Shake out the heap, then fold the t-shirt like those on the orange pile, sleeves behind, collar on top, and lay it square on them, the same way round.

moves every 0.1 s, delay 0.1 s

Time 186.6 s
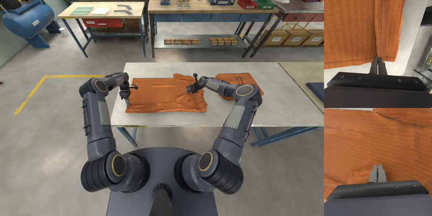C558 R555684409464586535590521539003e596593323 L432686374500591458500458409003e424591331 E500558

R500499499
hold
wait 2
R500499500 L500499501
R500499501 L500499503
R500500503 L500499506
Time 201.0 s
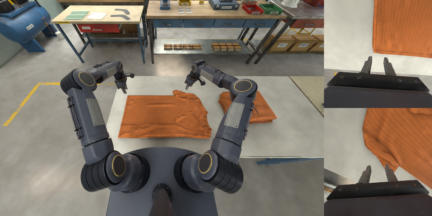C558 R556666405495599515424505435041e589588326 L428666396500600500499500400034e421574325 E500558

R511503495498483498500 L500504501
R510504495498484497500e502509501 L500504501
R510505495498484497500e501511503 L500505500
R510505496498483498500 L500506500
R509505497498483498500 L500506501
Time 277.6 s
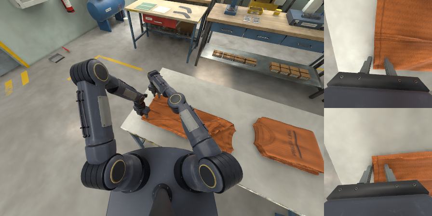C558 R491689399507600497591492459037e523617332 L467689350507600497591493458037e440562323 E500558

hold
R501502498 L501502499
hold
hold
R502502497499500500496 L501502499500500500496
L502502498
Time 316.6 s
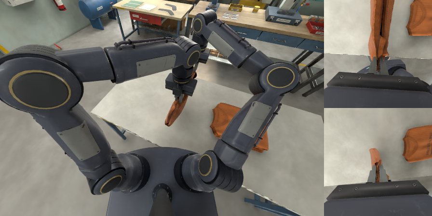C558 R544599373504600498590495458008e586557312 L521599324505600498590494458007e453528282 E500558

R504487496e494491496 L503488497
R502493498 L502493498500500499500
hold
hold
L499500499
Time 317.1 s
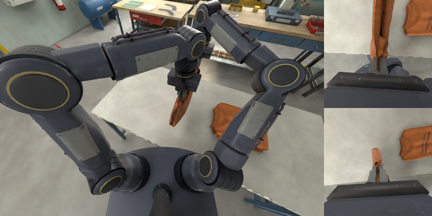C558 R546594372506600497590494458008e584553310 L523593323507600497590493458007e453527282 E500558

hold
hold
hold
hold
hold
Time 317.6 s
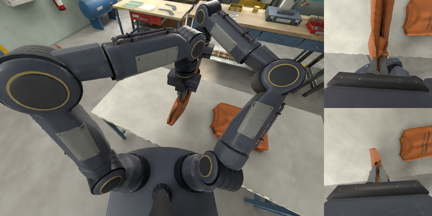C558 R546594372506600497590494458008e584553309 L523594323507600497590493458007e453528282 E500558

hold
hold
hold
hold
hold
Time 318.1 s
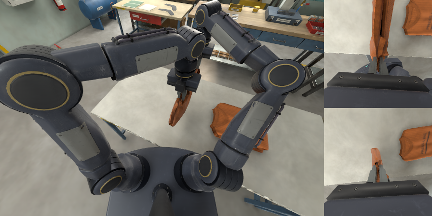C558 R546594372506600497590494458008e584553309 L523594323507600497590493458007e453528282 E500558

hold
hold
hold
hold
B500499500
B499494500
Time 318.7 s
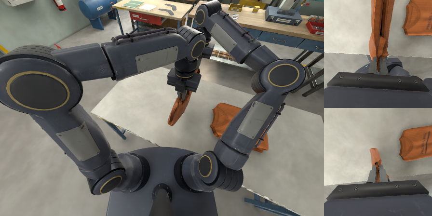C558 R546594372506600497590494458008e584553309 L523594323507600497590493458007e453528282 E500558

B497486501
B495477503
B493469503
B491460504
B490452504
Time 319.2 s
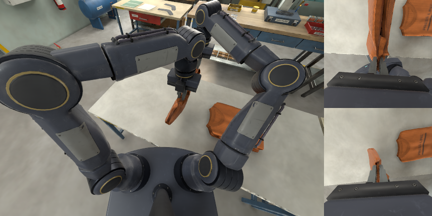C558 R546594372506600497590493458008e587553309 L523594323507600497590493458007e456527281 E500558

B489446505
B488442506
B487438506
B486435506
B486434506
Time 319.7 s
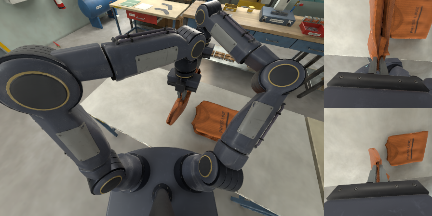C558 R546594372506600497590493458008e585553309 L523594323507600497590493458007e454527282 E500558

B486433506
B486435506
B487440506
B487442506
B489448505
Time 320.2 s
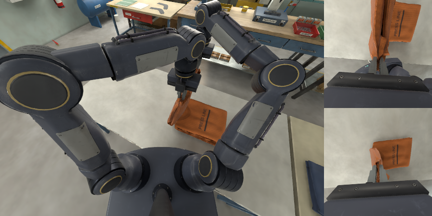C558 R546594372506600497590494458008e584553310 L523594323507600497590493458007e453528282 E500558

B490455504
B492462503
B494469503
B496479502
B497489501
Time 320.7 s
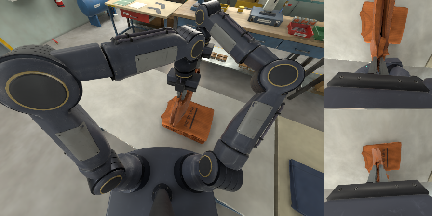C558 R546594372506600497590494458008e585553310 L522594323507600497590493458007e454527282 E500558

hold
hold
hold
hold
hold
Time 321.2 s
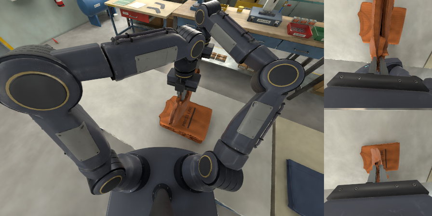C558 R546594372506600497590493458008e584553310 L523594323507600497590493458007e454528282 E500558

hold
hold
hold
hold
hold
